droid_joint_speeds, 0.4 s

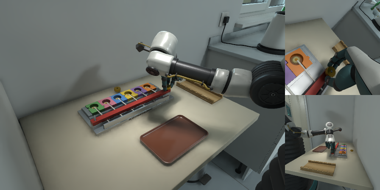R joints 26 5 71 -32 -100 94, 475 -379 57, 1 1 -100, -19 -98 -1, 23, tips 16 26 124, 24 64 126, 7 65 126, -10 42 59, -22 41 54. Torso joints 426. Base. Camera 339 281 425, 30 -80 -53, -93 -36 2

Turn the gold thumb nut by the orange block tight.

[0.23, 0.00, -0.36, 0.10, -0.25, 0.60, 0.91, 0.001, -0.003, 0.002, 0.000, 0.000, 0.000, 0.000, 0.000, 0.000, 0.000, 0.000, 0.000, 0.002, -0.003, 0.003, 0.000, 0.000, 0.000, 0.000]
